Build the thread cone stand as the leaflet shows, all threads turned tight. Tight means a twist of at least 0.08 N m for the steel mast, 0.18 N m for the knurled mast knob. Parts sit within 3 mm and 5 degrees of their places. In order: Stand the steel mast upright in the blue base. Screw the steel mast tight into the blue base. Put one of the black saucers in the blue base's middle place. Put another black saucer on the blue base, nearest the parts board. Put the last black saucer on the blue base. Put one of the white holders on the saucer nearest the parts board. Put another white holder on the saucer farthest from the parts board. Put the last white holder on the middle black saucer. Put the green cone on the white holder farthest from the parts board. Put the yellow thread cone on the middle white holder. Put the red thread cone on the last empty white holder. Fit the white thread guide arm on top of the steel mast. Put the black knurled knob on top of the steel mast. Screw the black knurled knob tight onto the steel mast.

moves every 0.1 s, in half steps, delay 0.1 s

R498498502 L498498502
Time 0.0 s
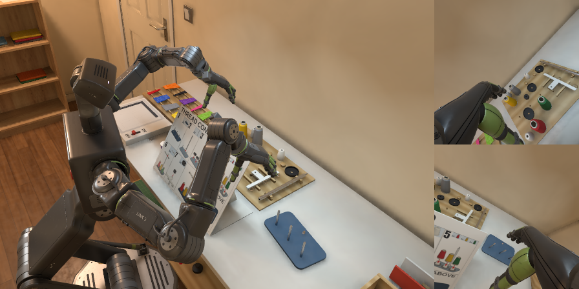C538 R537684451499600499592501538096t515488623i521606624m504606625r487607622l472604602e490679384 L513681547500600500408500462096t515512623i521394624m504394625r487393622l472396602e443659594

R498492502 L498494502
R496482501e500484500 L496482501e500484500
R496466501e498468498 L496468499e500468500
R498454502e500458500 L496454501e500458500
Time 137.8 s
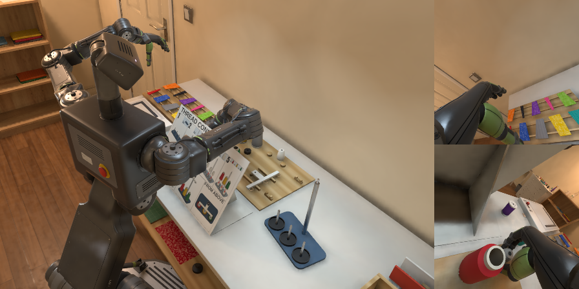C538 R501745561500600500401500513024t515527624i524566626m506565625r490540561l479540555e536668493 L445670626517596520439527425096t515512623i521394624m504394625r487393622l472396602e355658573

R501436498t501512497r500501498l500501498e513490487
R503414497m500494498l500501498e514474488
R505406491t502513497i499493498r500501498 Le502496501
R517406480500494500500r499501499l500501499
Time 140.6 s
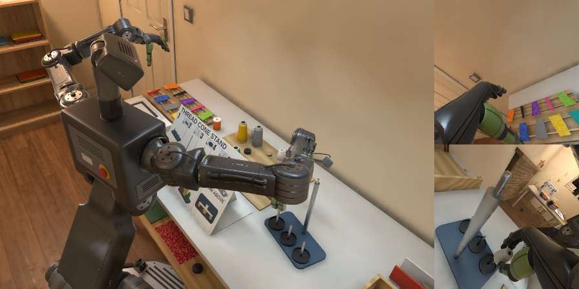C538 R566722457499600500439499421023t515527624i524565626m506565625r490543556l478542551e556656413 L445670626517596521439527425096t515512623i521394624m504394625r487393622l472396602e355658573

hold
hold
hold
R497498501
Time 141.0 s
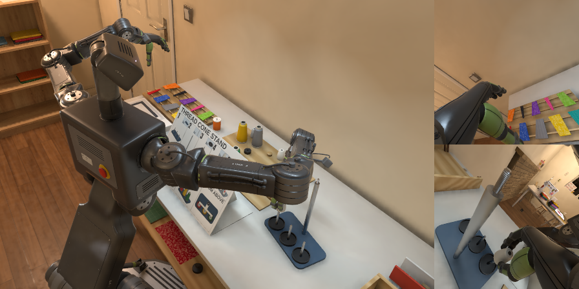C538 R566722457499600500439499421023t515527624i524565626m506565625r490543556l478542551e556656412 L445670626517596521439527425096t515512623i521394624m504394625r487393622l472396602e355658573

hold
hold
hold
R496508499
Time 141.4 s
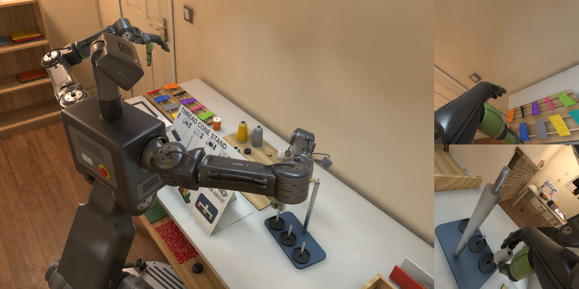C538 R565722458499600500439499421023t515527624i524565626m506565625r490543556l478542551e556656413 L445670626517596521439527425096t515512623i521394624m504394625r487393622l472396602e355658573

R496518501
R497530501
R500538500
R499550497
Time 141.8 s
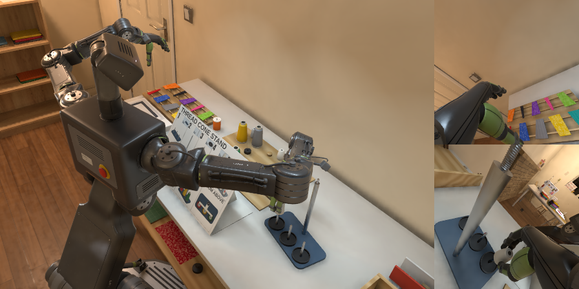C538 R565728458499600500439499421023t515527624i524565626m506565625r490543556l478542551e557657414 L445670626517596521439527425096t515512623i521394624m504394625r487393622l472396602e355658573

R499558497
R501550498
R501536498
R499526497
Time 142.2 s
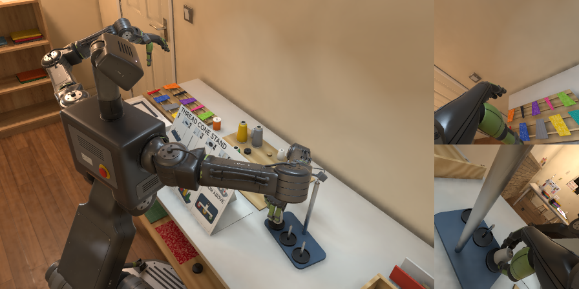C538 R565738458499600500439499421023t515527624i524565626m506565625r490543556l478542551e558660416 L445670626517596521439527425096t515512623i521394624m504394625r487393622l472396602e355658573

R499520497t504514497
R499512497
hold
hold
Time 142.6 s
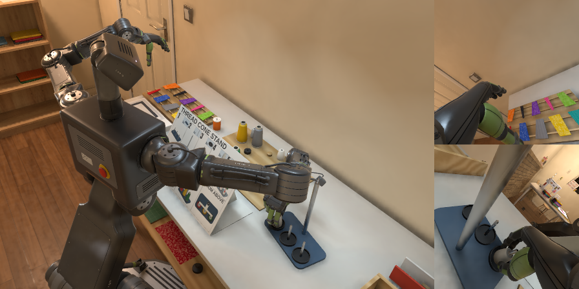C538 R565743458499600500439499421023t516527624i524565626m506565625r490543556l478542551e558662418 L445670626517596521439527425096t515512623i521394624m504394625r487393622l472396602e355658573

R501498498
Rt502511497i498493498m500495498
Rt501504499i499498499m500498499
Rt500499500i500501500m500501500
Rt500497500i501503500m500503500
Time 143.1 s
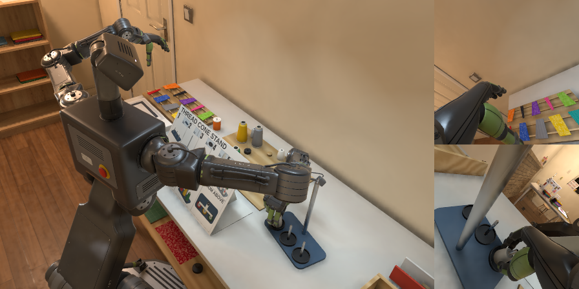C538 R565743458499600500439499421024t516527624i524566626m506565625r490543556l478542551e558662418 L445670626517596521439527425096t515512623i521394624m504394625r487393622l472396602e355658573

Rt500495500i500505500m500505500
Rt500493500i500507500m500508500r500498503l501498502
Rt500496500i499505500m500505500r500498507l501497503
Rr500500505l500498505
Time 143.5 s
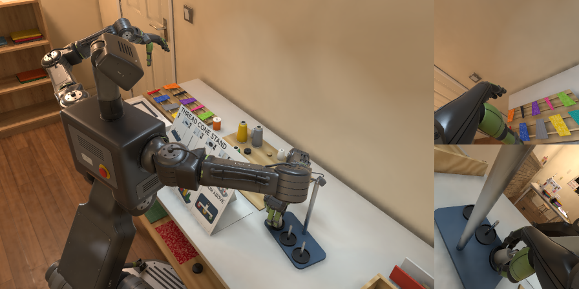C538 R565743458499600500439499421035t515522624i524572626m506571625r490542557l478541552e558662418 L445670626517596521439527425096t515512623i521394624m504394625r487393622l472396602e355658573

Rr500500502
Ri500499500r500500502l500499503
Rl501500502
Rr500500502
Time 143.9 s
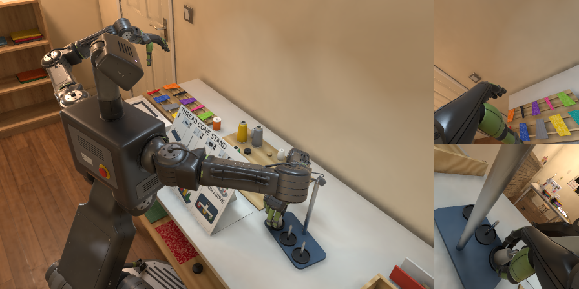C538 R565743458499600500439499421039t515520624i524573626m506574625r490541563l478538557e558662418 L445670626517596521439527425096t515512623i521394624m504394625r487393622l472396602e355658573

Rr500500502l500500502
R498492499
R498466499
R500436500t500499500i500502500m500502500r500499501
R500416506500506500500
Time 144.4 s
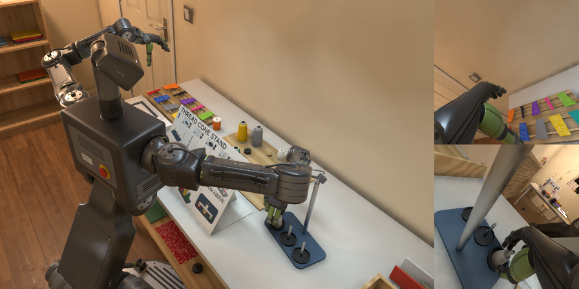C538 R565738458499600500439499421039t515520624i524573626m506574625r490541565l478538559e558661417 L445670626517596521439527425096t515512623i521394624m504394625r487393622l472396602e355658573

R500414519500516500500e498474499
R505444542500532500500e507478532
R511478564500548500500t500499500
R513500576498558499500
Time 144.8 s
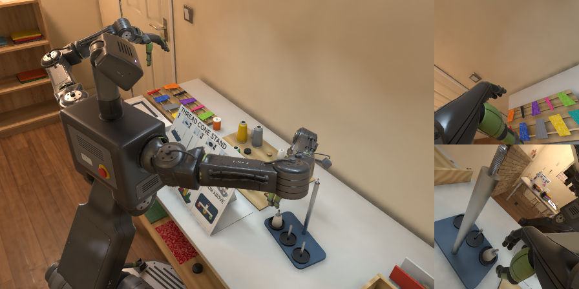C538 R566724465499600500426500433041t515519624i524575626m506576625r490540566l478538559e557656417 L445670626517596521439527425096t515512623i521394624m504394625r487393622l472396602e355658573

R514506580500562500500
R513508582500562500500
R513508582503562499500e504502552
R514508582503562499500
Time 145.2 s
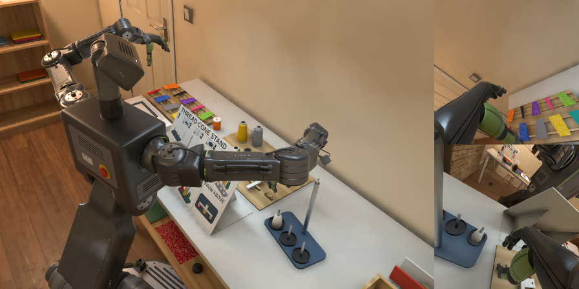C538 R570725483499600499404499473042t515518624i524575626m506576625r490540566l478538559e560657429 L445670626517596521439527425096t515512623i521394624m504394625r487393622l472396602e355658573

R514508580501564498500
R514508582501564498500
R514508582503564499500
R514508582503564499500
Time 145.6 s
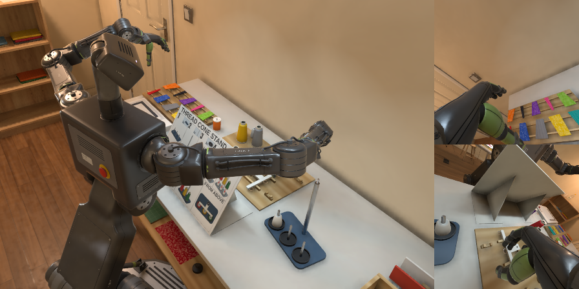C538 R573727501500600499402500520042t515518624i524575626m506576625r490540566l478538559e560659439 L445670626517596521439527425096t515512623i521394624m504394625r487393622l472396602e355658573

R514508580501562498500
R514508580501562498500
R514508582503564499500
R514508582503564499500
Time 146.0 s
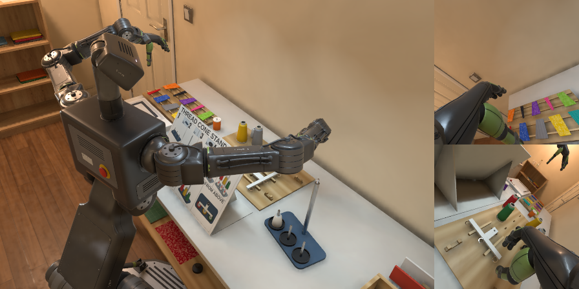C538 R576729519499600499422500562042t515518624i524575626m506576625r490540566l478538559e560662445 L445670626517596521439527425096t515512623i521394624m504394625r487393622l472396602e355658573

R514508580501564498500
R514508582501564498500
R514508580501562498500
R513506571501556496500
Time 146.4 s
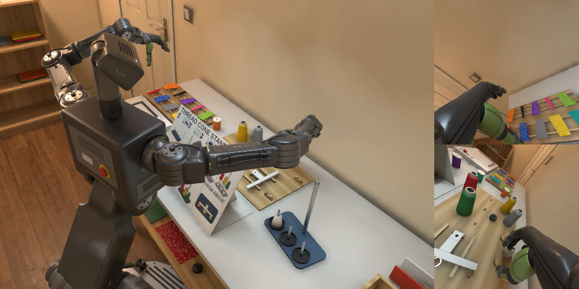C538 R579732537499600499459501591042t515518624i524575626m506576625r490540566l478538559e559663452 L445670626517596521439527425096t515512623i521394624m504394625r487393622l472396602e354658573

R511504562501550496500
R509504549503538499500
R506502533503528499500
R503500516501514498500
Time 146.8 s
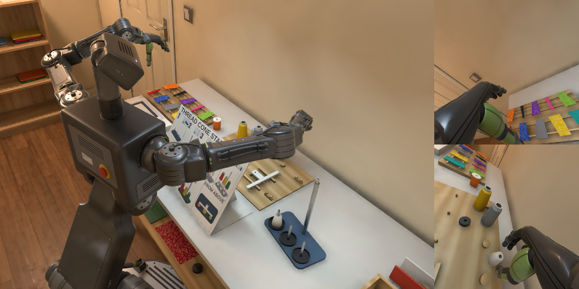C538 R582733550499600500492500600042t515518624i524575626m506576625r490540566l478538559e556662461 L445670627517596521439527425096t515512623i521394624m504394625r487393622l472396602e354658573

R501498503501504498500
hold
R499498496
hold
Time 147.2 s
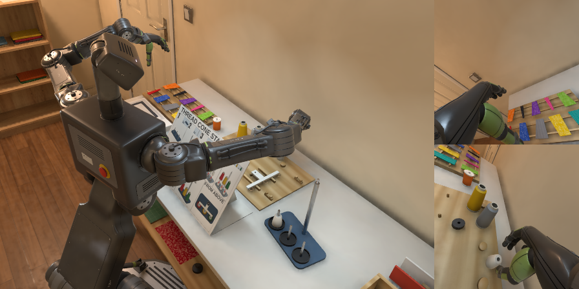C538 R582733551500600500496500600042t515518624i524575626m506576625r490540566l478538559e556661462 L445670626517596521439527425096t515512623i521394624m504394625r487393622l472396602e354658573

hold
hold
R499498496
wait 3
R497516497
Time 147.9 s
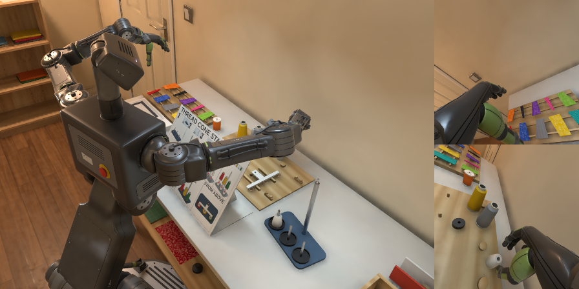C538 R582733551500600500496500600042t515518624i524575626m506576625r490540566l478538559e556661462 L445670626517596521439527425096t515512623i521394624m504394625r487393622l472396602e354658573

R495534496
R497538497
R499532497
R499530496
